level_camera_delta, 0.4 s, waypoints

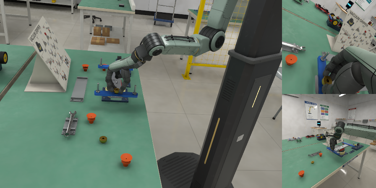R -46 515 958, -3 100 1, -91 -3 41, 17, tips 18 38 148, 32 73 149, 9 74 149, -13 51 67. Base. Camera 1432, 6 48 87, 99 -11 0

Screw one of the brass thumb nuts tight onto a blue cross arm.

R500500500501524500485t509540482i495480492m498480490r500499500 B500500500
